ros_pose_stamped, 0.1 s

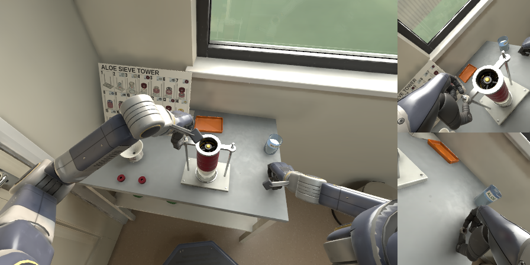R 375 -327 -4, 0 0 -100, 100 -9 0, 7, tips 18 31 107, 18 61 108, 6 44 74, -10 40 66, -22 39 60. L 443 10 226, 0 0 -100, -87 50 0, 13, tips 17 -27 107, 18 -66 108, 6 -44 65, -10 -42 58, -22 -41 52. Base. Head -5 52. Camera 108 -8 684, 62 -5 -78, -9 -100 0
right_pose: {position: {x: 0.3746, y: -0.3275, z: -0.0036}, orientation: {x: -0.737, y: -0.676, z: 0.000, w: 0.000}}
right_gripper: {position: 0.0066}
right_thumb: {thumb_x: 0.0178, thumb_y: 0.0306, thumb_z: 0.1069}
right_index: {index_x: 0.0184, index_y: 0.0607, index_z: 0.1082}
right_middle: {middle_x: 0.0061, middle_y: 0.0436, middle_z: 0.0740}
right_ring: {ring_x: -0.0099, ring_y: 0.0401, ring_z: 0.0660}
right_little: {little_x: -0.0216, little_y: 0.0390, little_z: 0.0596}
left_pose: {position: {x: 0.4427, y: 0.0096, z: 0.2265}, orientation: {x: 0.501, y: -0.865, z: 0.000, w: 0.002}}
left_gripper: {position: 0.0127}
left_thumb: {thumb_x: 0.0174, thumb_y: -0.0272, thumb_z: 0.1072}
left_index: {index_x: 0.0179, index_y: -0.0656, index_z: 0.1082}
left_middle: {middle_x: 0.0064, middle_y: -0.0442, middle_z: 0.0646}
left_ring: {ring_x: -0.0100, ring_y: -0.0423, ring_z: 0.0576}
left_little: {little_x: -0.0217, little_y: -0.0413, little_z: 0.0522}
base: {forward: 0.0000, left: 0.0000, turn_left: 0.000}
head: {pan: -0.089, tilt: 0.900}

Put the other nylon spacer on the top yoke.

right_pose: {position: {x: 0.3744, y: -0.3274, z: -0.0040}, orientation: {x: -0.737, y: -0.676, z: 0.000, w: 0.000}}
right_gripper: {position: 0.0052}
right_thumb: {thumb_x: 0.0178, thumb_y: 0.0325, thumb_z: 0.1049}
right_index: {index_x: 0.0184, index_y: 0.0587, index_z: 0.1062}
right_middle: {middle_x: 0.0061, middle_y: 0.0435, middle_z: 0.0720}
right_ring: {ring_x: -0.0099, ring_y: 0.0401, ring_z: 0.0640}
right_little: {little_x: -0.0206, little_y: 0.0390, little_z: 0.0576}
left_pose: {position: {x: 0.4418, y: 0.0090, z: 0.2449}, orientation: {x: 0.501, y: -0.866, z: 0.000, w: 0.003}}
left_gripper: {position: 0.0176}
left_thumb: {thumb_x: 0.0166, thumb_y: -0.0234, thumb_z: 0.1074}
left_index: {index_x: 0.0171, index_y: -0.0702, index_z: 0.1081}
left_middle: {middle_x: 0.0064, middle_y: -0.0434, middle_z: 0.0703}
left_ring: {ring_x: -0.0100, ring_y: -0.0423, ring_z: 0.0616}
left_little: {little_x: -0.0216, little_y: -0.0395, little_z: 0.0549}
base: {forward: -0.0001, left: 0.0001, turn_left: 0.000}
